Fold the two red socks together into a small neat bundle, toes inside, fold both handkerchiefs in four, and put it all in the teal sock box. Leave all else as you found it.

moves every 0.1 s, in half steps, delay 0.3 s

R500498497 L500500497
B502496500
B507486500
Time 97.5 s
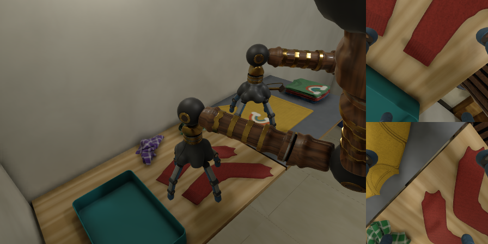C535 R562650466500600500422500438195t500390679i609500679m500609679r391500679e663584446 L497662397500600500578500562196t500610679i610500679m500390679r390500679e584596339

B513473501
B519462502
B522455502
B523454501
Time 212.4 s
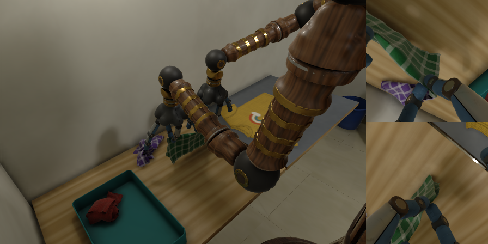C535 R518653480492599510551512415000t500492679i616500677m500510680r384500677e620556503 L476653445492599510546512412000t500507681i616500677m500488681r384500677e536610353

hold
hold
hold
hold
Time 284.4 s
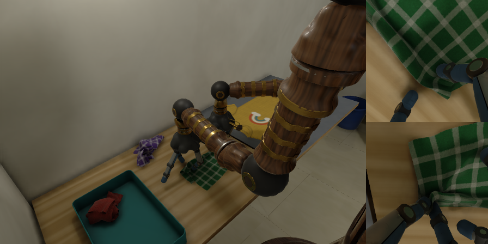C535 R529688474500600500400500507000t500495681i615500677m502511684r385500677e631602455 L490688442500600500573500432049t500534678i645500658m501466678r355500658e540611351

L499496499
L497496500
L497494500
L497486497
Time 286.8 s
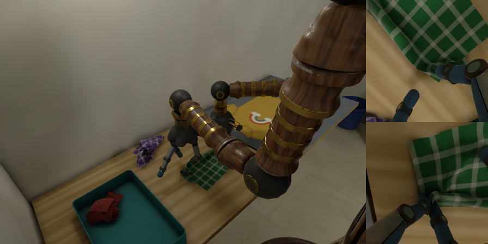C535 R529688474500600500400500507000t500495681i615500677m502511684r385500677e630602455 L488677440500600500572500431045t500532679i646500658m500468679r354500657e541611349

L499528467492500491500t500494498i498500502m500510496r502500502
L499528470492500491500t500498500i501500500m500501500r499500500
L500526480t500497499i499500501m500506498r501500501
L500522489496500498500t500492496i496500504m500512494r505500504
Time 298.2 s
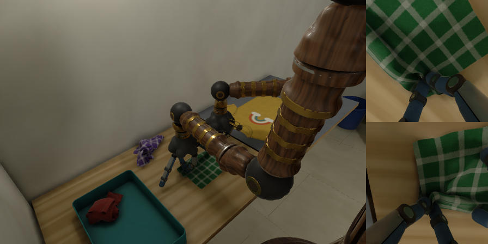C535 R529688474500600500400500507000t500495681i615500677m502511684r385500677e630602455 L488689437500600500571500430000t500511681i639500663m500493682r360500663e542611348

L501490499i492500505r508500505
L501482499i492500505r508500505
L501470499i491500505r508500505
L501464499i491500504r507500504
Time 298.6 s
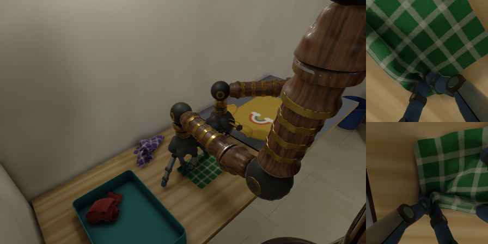C535 R529688474500600500400500507000t500495681i615500677m502511684r385500677e630602455 L488689437500600500571500430000t500511681i629500670m500493682r370500670e542611348

L500468500i493500503r504500502
L500478500
Lr502500500
L501496499i499500501r502500501
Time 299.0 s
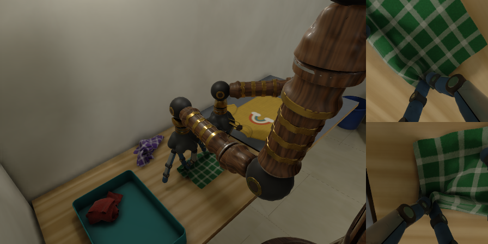C535 R529688474500600500400500507000t500495681i615500677m502511684r385500677e631602455 L488682437500600500571500430000t500511681i618500675m500493682r379500675e542611348

Lr503500501
Lr503500501
R501496499 L501496499
R501486499501502501500 L500488500501500501500
R500470500500508503500 L499476501
R499442501501518504500e508500503 L496454501503500503500
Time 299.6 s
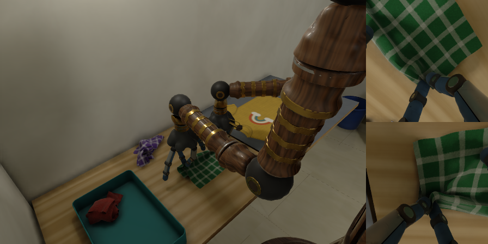C535 R529688474500600500400500507000t500495681i615500677m502511684r385500677e631602455 L488681437500600500571500430000t500511681i616500677m500493682r384500677e542611348

R498418504504528504500 L491434505504500504500
R497402506506538506500 L490422507507500504500
R493398507505546509500 L488420511507502504500
R491408508505550509500 L486428511507502507500
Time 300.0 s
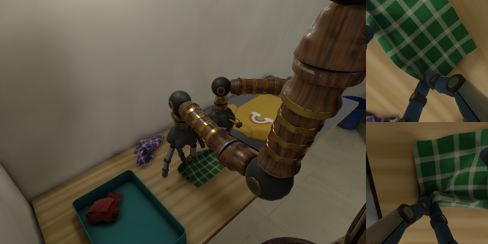C535 R529681475498600501401498514000t500495681i615500677m502511684r385500677e632603454 L487675438499600501571502430000t500511681i616500677m500493682r385500677e542611348

R493424507504550507500 L484440512507500507500
R494450506506538506500t500536474e490496504 L489460508507500504500
R497472503504524504500 L493478507
R500488503501512501500 L499492501501500501500
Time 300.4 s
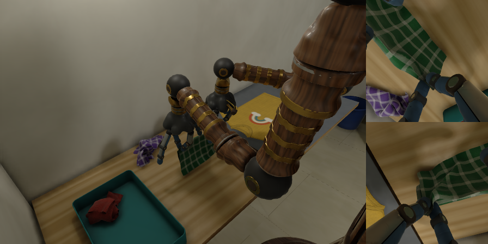C535 R527660477493600506411491545000t500495681i615500677m502511684r385500677e633604451 L484659440494600507571509430000t500511681i616500677m500493682r385500677e541611349

R500496500500504500500
hold
hold
hold
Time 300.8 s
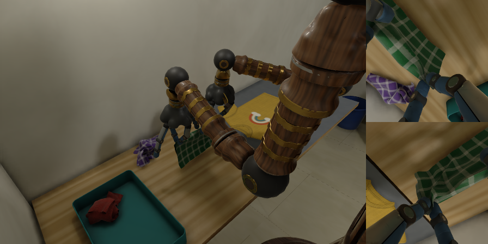C535 R526653478492599510423488562000t500496681i615500677m503511684r385500677e632604451 L482653442492599510570512430000t500511681i616500677m500493682r385500677e540611350

hold
hold
hold
hold
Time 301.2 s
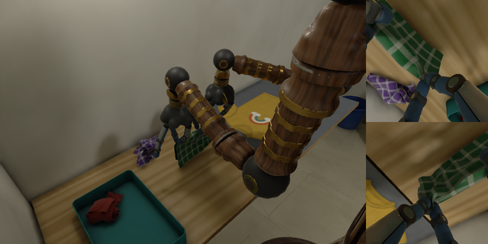C535 R526653478492599510423488562000t500496681i615500677m503511684r385500677e632604451 L482653442492599510570512430000t500511681i616500677m500493682r385500677e541611350

hold
hold
hold
hold
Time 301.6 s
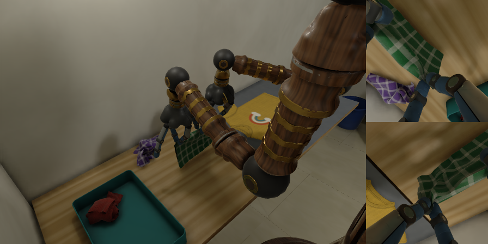C535 R526653478492599510423488562000t500496681i615500677m503511684r385500677e632604451 L482653442492599510570512430000t500511681i616500677m500493682r385500677e541611350

hold
hold
hold
hold
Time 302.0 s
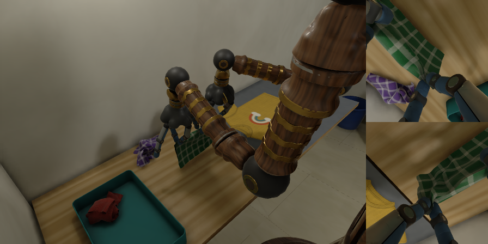C535 R526653478492599510423488562000t500496681i615500677m503511684r385500677e632604451 L482653442492599510570512430000t500511681i616500677m500493682r385500677e541611350

hold
hold
hold
hold
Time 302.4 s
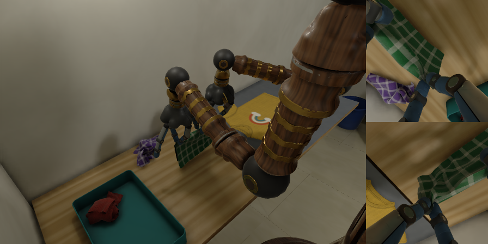C535 R526653478492599510423488562000t500496681i615500677m503511684r385500677e632604451 L482653442492599510570512430000t500511681i616500677m500493682r385500677e541611350

hold
hold
hold
hold
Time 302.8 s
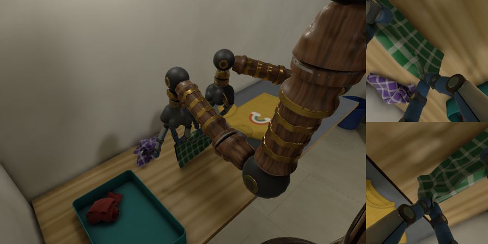C535 R526653478492599510423488562000t500496681i615500677m503511684r385500677e632604451 L482653442492599510570512430000t500511681i616500677m500493682r385500677e541611350

hold
R509500489 L507498490
R519500476499500499500 L517498478499500499500
R535500458496500496500 L533500460496500496500
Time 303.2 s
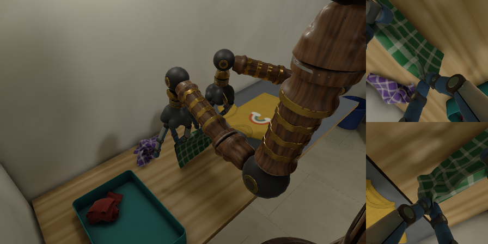C535 R526653478492599510423488562000t500496681i615500677m503511684r385500677e632604451 L482653442492599510570512430000t500511681i616500677m500493682r385500677e541611350

R545500443493500496500 L545500443493500496500
R552502436493500496500 L551502435493500496500
R552504436494500494500 L551502437493500496500
R548504440496500493500 L545504443493500496500
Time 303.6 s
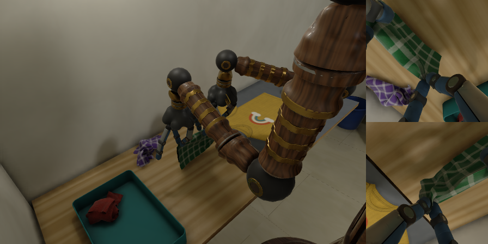C535 R530653473493599508423490562000t500496681i615500677m503511684r385500677e634606446 L485653438494599508570510430000t500511681i616500677m500493682r385500677e544612347

R542506449496500493500 L541506450493500496500
R536508454494500494500 L535506455494500494500
R533510460496500496500 L530508462496500496500
R523516472499502496500 L522516474496500498500
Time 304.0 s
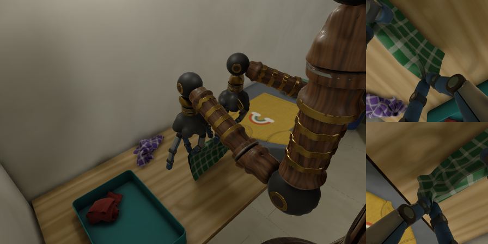C535 R540654460496600504422495563000t500496681i615500677m503511684r385500677e638611426 L496654424497600504571505429000t500511681i616500677m500493682r385500677e554613338

R510524487e494500467 L512524486
R497532506500500497500e498500513 L497530506499500499500
R488536520 L487536521499500499500
R480540531 L477540531
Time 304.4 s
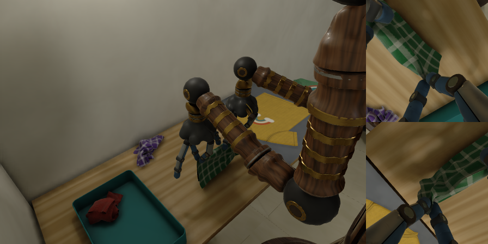C535 R547656452499600500422499563000t500496681i615500677m503511684r385500677e638612406 L502656416499600501571501429000t500511681i616500677m500493682r385500677e560613333

R475544535 L474542536
R472546538 L472544538
R470546538 L471546536
R468544539 L471544536
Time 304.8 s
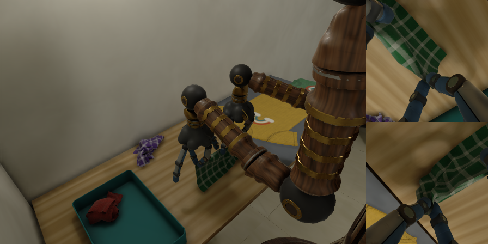C535 R544664455501600501422500563000t500496681i615500677m503511684r385500677e639612416 L499664419500600500571500429000t500511681i616500677m500493682r385500677e557613335

R467540537 L470540538
R467538538 L470538538
R470534538 L471534536
R474530533 L475530532
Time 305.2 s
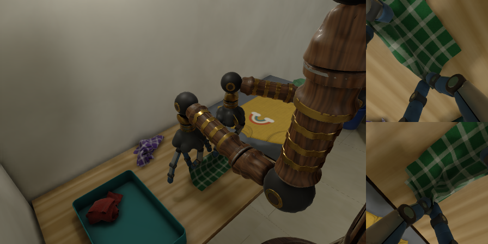C535 R538675464501600501422500563000t500496681i615500677m503511684r385500677e637609436 L493675428500600499571499429000t500511681i616500677m500493682r385500677e550612341

R477528528 L478528526
R481526521 L483526522
R486520517 L486520517
R491514511 L491514511
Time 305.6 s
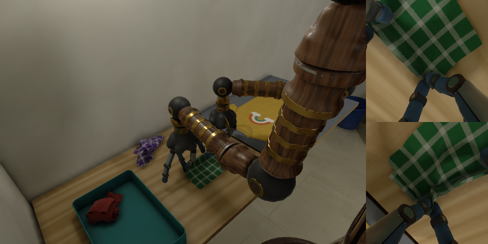C535 R531683472501600500422501563000t500496681i615500677m503511684r385500677e632605448 L486683436500600499571499429000t500511681i616500677m500493682r385500677e542611348

R496508507 L496508507
hold
R500500500
L501498499
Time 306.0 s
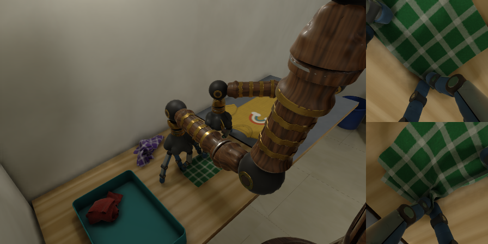C535 R527688476500600500422500563000t500496681i615500677m503511684r385500677e628603452 L483688440500600499571500429000t500511681i616500677m500493682r385500677e538610352

hold
Rt500535475i501500500m497446456 Lt500463473m500551458
Rt500521485i508500496m497462471r492500496 Lt500476482i508500496m500536473r492500496
Rt500496495i517500491m497492489r480500489 Lt500504496i519500490m500504490r480500489
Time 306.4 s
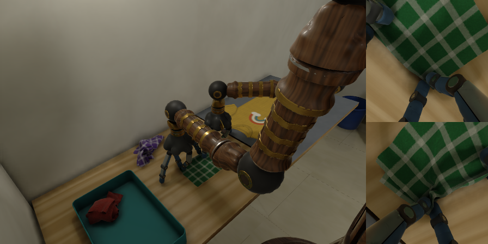C535 R527688476500600500422500563000t500496681i615500677m503511684r385500677e627602452 L483688441500600500571500429000t500511681i616500677m500493682r385500677e538610352

Rt500476499i522500487m497521498r481500489 Lt500519499i523500486m500478497r478500487
Rt500473501i522500485m497522496r480500487 Lt500521499i520500485m500471499r480500486
Rt500475500i515500488m498524499r486500489 Lt500518500m500472501r486500489
Rt500491499m500510499r491500492 Lt500506500i510500492m500487501
Li507500494m500497500r496500497
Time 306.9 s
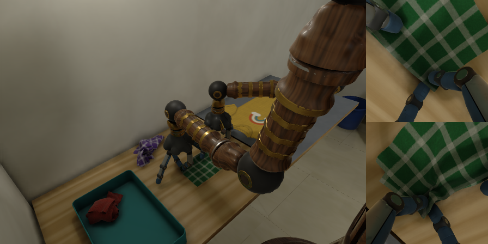C535 R527688477500600500422500563016t500482679i635500667m500517679r366500667e627602452 L482688441500600500571500429017t500522679i636500666m500486677r365500666e538610352

Rm500499501r497500497 L500498500t500499500i506500494
R501496501r497500497 Li505500496m500501500
Rt500501500r497500497 L500496500
R500496503r497500497 L500494500
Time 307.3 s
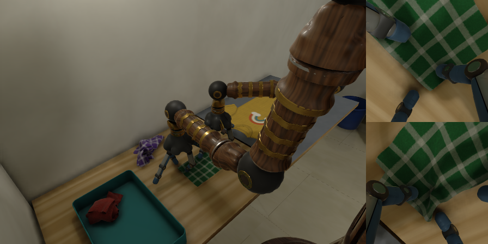C535 R527688476500600500422500563047t500467678i645500657m500533678r359500662e627602452 L482688441500600500571500429047t500533679i642500661m500467679r353500657e538610352

R499494501r497500498 L499492501
R500482500 L499482501
R501470499r495500496e503496511 L500470500
R504456499r495500495 L503456497
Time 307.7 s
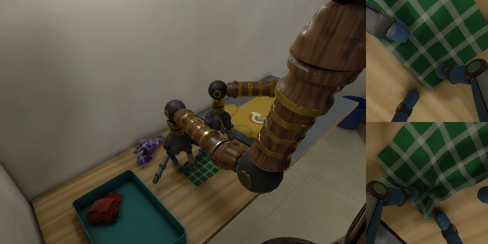C535 R526688477500600500422500563045t500468678i646500657m500532679r362500664e627602453 L482688441500600500571500429046t500532679i645500659m500467679r354500657e538610353

R503448497r496500496 L504450496
R504458496r496500497 L503458497
R503474497r497500497 L503474497
R501488499r496500497 L501486499
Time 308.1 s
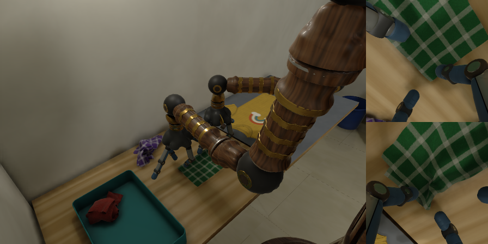C535 R526680477500600500422499563045t500468678i646500657m500532679r357500661e628602454 L482681441500600500571500429046t500532679i645500659m500467679r354500658e538610352

hold
R501498499
hold
R501498499500498500500t500497500m500503500 L503498500500502500500t500503500m500497500
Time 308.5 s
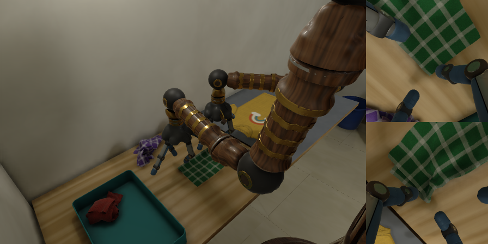C535 R527676477500600500422500563045t500468678i646500657m500532679r354500657e629602454 L482676441500600500571500429046t500532679i645500659m500467679r354500658e538610352

R506496500500492500500t500491500m500509500 L504498502500506500500t500509500m500491500
R513494502500482500500t500486500m500514500 L508498503500514500500t500514500m500486500
R523492506500466500500t500484500m500517500 L515496507500526500500t500517500m500483500
R534490509500454500500t500486500m500515500e528498515 L520494512500536500500t500517500m500482500
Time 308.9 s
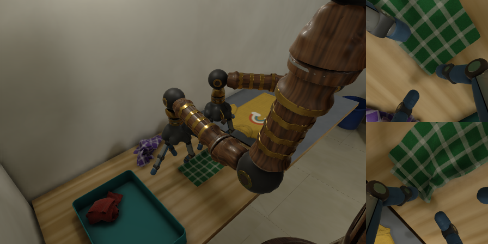C535 R527676477500600500422500562048t500466678i646500657m500533679r355500658e629602454 L482676441500600500570500428049t500534679i645500659m500466679r354500658e538610352

R538488511500446500500 L522492515500544500500t500513500m500486500
R539488512500442500500 L525492515500546500500
R539488509500440500500 L525492515501546501500
R539486509501442499500e533490526 L525492515501546501500e491498503
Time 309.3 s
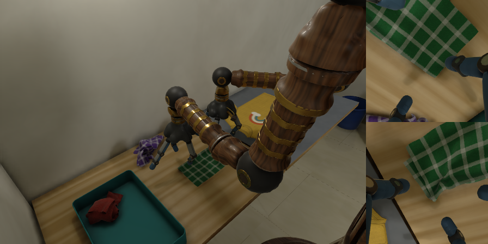C535 R532674479500600501407499538085t500447679i646500657m500552679r355500658e633602455 L485675443500600500553500415089t500555679i645500659m500446679r354500658e538610353

R538486511501442499500 L525492515500546500500
R539486512500442497500 L521492513500546500500
R539488512500440497500 L525494515500546500500
R539486512499440499500 L524492513500546500500
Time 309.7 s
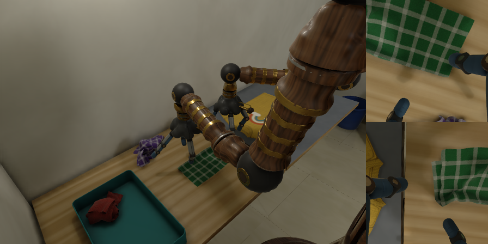C535 R540671481499600501400499493090t500445679i646500657m500554679r355500658e642602458 L491673447499600500519500402100t500560679i645500659m500441679r354500658e538610353

R538486511499442499500 L524492513500546500500
R538486511500442500500e537468550 L524492513500546500500
R538486511500442500500 L524494513500546500500
R538486511501442499500 L525494515500546500500
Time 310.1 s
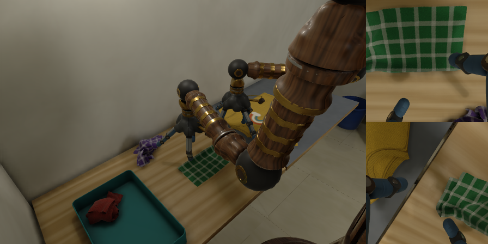C535 R548668484499600501413500450090t500445679i646500657m500555679r355500658e651598465 L496672450499600500484500401100t500560679i645500659m500441679r354500658e537610354

R538486511500442497500 L524494513499546499500
R538486511499442499500 L524492513500546500500
R535486511499444499500 L522492512500544500500
R532488508500448500500 L521492510500540500500
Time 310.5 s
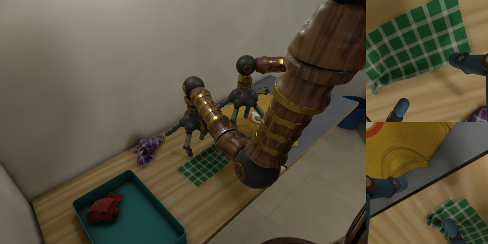C535 R556666487499600502444501417090t500445679i646500657m500555679r355500658e660591475 L501671454499600500450500413100t500560679i645500659m500441679r354500658e537609355

R524490505500462500500 L515494507501530499500
R517494503499478499500 L510496504501518499500
R506496500499490499500 L503498500500508500500
R500498497500496500500
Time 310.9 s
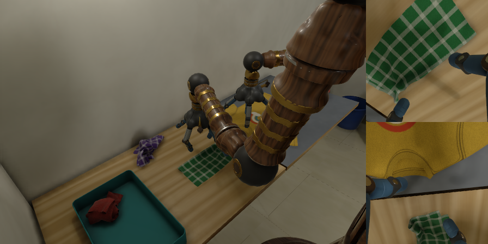C535 R564664489499600502482501402090t500445679i646500657m500555679r355500658e668582484 L506670457499600500425499434100t500560679i645500659m500441679r354500658e536609357

hold
R500498497
hold
hold
